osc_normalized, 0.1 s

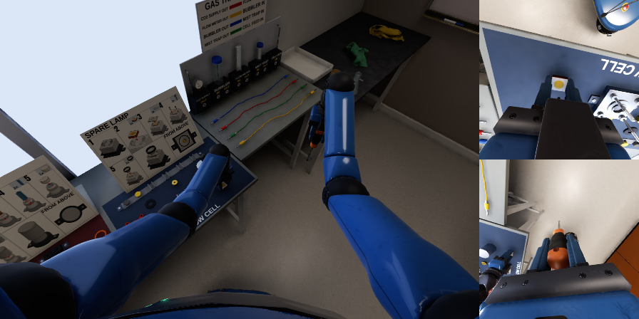R 661 -247 271, 0 0 -100, -24 -97 0, 32. L 581 103 26, 0 0 -100, -74 68 0, 29. Base. Camera 103 4 910, 57 3 -82, 6 -100 0

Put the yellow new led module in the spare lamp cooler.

[0.000, 0.000, 0.000, 0.000, 0.000, 0.000, 1.00, -0.002, -0.001, 0.110, 0.000, 0.000, 0.000, 0.46, 0.000, 0.000, 0.000]
